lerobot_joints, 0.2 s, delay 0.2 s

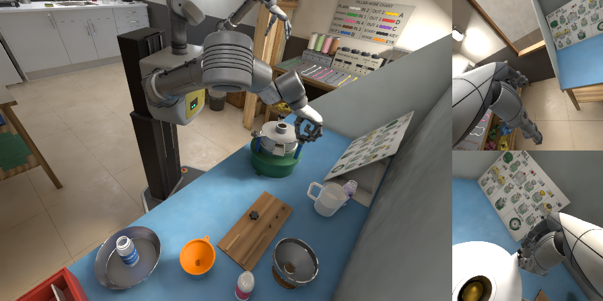R joints 116 57 -112 126 63 -56 100, 622 -91 985, 0 0 -100, 100 7 0, 23, tips 15 31 133, 26 70 135, 7 71 135, -12 47 60. L joints -28 93 76 115 102 -98 25, 385 555 1196, 0 0 -100, -100 0 0, 104, tips 9 10 133, 25 -112 135, 7 -113 135, -11 -113 131. Torso joints 612. Base. Camera 501 -834 1464, -19 74 -65, 95 30 7
{"right_j1.pos": 115.9, "right_j2.pos": 57.2, "right_j3.pos": -111.8, "right_j4.pos": 125.6, "right_j5.pos": 62.7, "right_j6.pos": -56.1, "right_j7.pos": 99.5, "right_grip.pos": 22, "right_thumb_x.pos": 15.4, "right_thumb_y.pos": 31.2, "right_thumb_z.pos": 133.5, "right_index_x.pos": 26.2, "right_index_y.pos": 70.0, "right_index_z.pos": 135.2, "right_middle_x.pos": 6.6, "right_middle_y.pos": 70.5, "right_middle_z.pos": 134.7, "right_ring_x.pos": -11.5, "right_ring_y.pos": 47.0, "right_ring_z.pos": 59.9, "left_j1.pos": -27.7, "left_j2.pos": 93.1, "left_j3.pos": 76.3, "left_j4.pos": 115.3, "left_j5.pos": 102.4, "left_j6.pos": -98.0, "left_j7.pos": 24.6, "left_grip.pos": 100, "left_thumb_x.pos": 8.8, "left_thumb_y.pos": 9.9, "left_thumb_z.pos": 133.1, "left_index_x.pos": 24.9, "left_index_y.pos": -112.4, "left_index_z.pos": 134.9, "left_middle_x.pos": 6.5, "left_middle_y.pos": -112.6, "left_middle_z.pos": 135.3, "left_ring_x.pos": -11.3, "left_ring_y.pos": -113.3, "left_ring_z.pos": 131.3, "t1.pos": 612.1, "forward.pos": 0.0, "left.pos": 0.0, "turn_left.pos": 0.0}

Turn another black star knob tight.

{"right_j1.pos": 120.5, "right_j2.pos": 42.5, "right_j3.pos": -110.3, "right_j4.pos": 115.8, "right_j5.pos": 87.2, "right_j6.pos": -82.6, "right_j7.pos": 138.6, "right_grip.pos": 8, "right_thumb_x.pos": 16.5, "right_thumb_y.pos": 59.3, "right_thumb_z.pos": 123.4, "right_index_x.pos": 23.4, "right_index_y.pos": 55.3, "right_index_z.pos": 130.5, "right_middle_x.pos": 6.0, "right_middle_y.pos": 55.0, "right_middle_z.pos": 128.5, "right_ring_x.pos": -11.1, "right_ring_y.pos": 46.3, "right_ring_z.pos": 60.0, "left_j1.pos": -27.7, "left_j2.pos": 93.3, "left_j3.pos": 76.4, "left_j4.pos": 115.3, "left_j5.pos": 102.5, "left_j6.pos": -98.1, "left_j7.pos": 24.8, "left_grip.pos": 100, "left_thumb_x.pos": 8.8, "left_thumb_y.pos": 9.9, "left_thumb_z.pos": 133.1, "left_index_x.pos": 24.9, "left_index_y.pos": -112.4, "left_index_z.pos": 134.9, "left_middle_x.pos": 6.5, "left_middle_y.pos": -112.6, "left_middle_z.pos": 135.3, "left_ring_x.pos": -11.3, "left_ring_y.pos": -113.3, "left_ring_z.pos": 131.3, "t1.pos": 611.3, "forward.pos": 0.0, "left.pos": 0.0, "turn_left.pos": 0.0}
